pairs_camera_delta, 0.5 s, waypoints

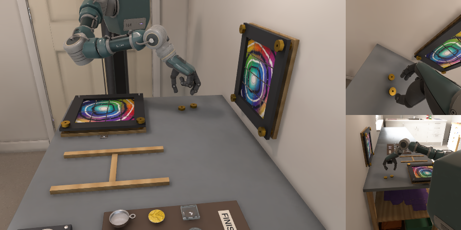R 42 -94 994, -2 89 46, 99 7 -10, 46, tips 15 16 124, 24 77 125, 6 78 125, -10 40 66, -21 39 60. Base. Camera 452, 2 -89 -46

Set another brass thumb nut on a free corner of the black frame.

position x=+41 y=+4 z=+25 rotation rx=+0.2 ry=-12.6 rz=-6.8 grip=+1 thumb thumb_x=+0 thumb_y=+0 thumb_z=+0 index index_x=+0 index_y=+1 index_z=-1 middle middle_x=+0 middle_y=+0 middle_z=+0 ring ring_x=+0 ring_y=+0 ring_z=-1 little little_x=+0 little_y=+0 little_z=+0 | base forward=+0 left=+0 turn_left=+0.0
